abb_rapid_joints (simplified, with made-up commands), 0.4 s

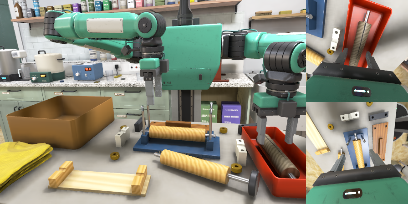R joints 108 30 -99 108 -75 86 -8, 522 -80 164, -1 0 -100, -99 11 1, 78. L joints 90 47 -91 100 -90 89 59, 599 246 71, 0 0 -100, -10 99 0, 59. Torso joints 608. Base. Camera 1138 32 334, -94 -18 -29, -17 98 -5
T_ROB_R: MoveAbsJ [107.9,30.3,-98.5,107.6,-74.7,86.1,-8.2], v10, fine, tool0;
T_ROB_R: g_MoveTo 78.3;
T_ROB_L: MoveAbsJ [90.1,47.1,-91.1,100.2,-90.2,89.0,59.1], v10, fine, tool0;
T_ROB_L: g_MoveTo 58.7;
Set_torso [607.7];
Set_base [0.0,0.0,0.0];

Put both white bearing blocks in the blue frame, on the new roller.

T_ROB_R: MoveAbsJ [107.0,43.2,-100.4,113.6,-77.8,86.4,-14.9], v300, fine, tool0;
T_ROB_R: g_MoveTo 95.3;
T_ROB_L: MoveAbsJ [91.2,43.9,-89.7,101.1,-88.9,90.7,96.3], v100, fine, tool0;
T_ROB_L: g_MoveTo 77.7;
Set_base [-0.1,-0.1,0.0];
